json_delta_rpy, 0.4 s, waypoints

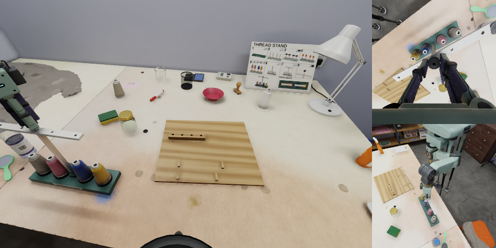R 638 363 1051, 0 0 -100, 75 66 0, 26. Base. Camera 238 -12 1348, 73 -11 -67, -15 -99 0

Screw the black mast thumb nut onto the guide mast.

{"arm": {"position": {"x": -0.2, "y": 0.4, "z": -12.4}, "rotation": {"roll": 0.0, "pitch": 0.1, "yaw": 0.0}, "grip": 0.00}}
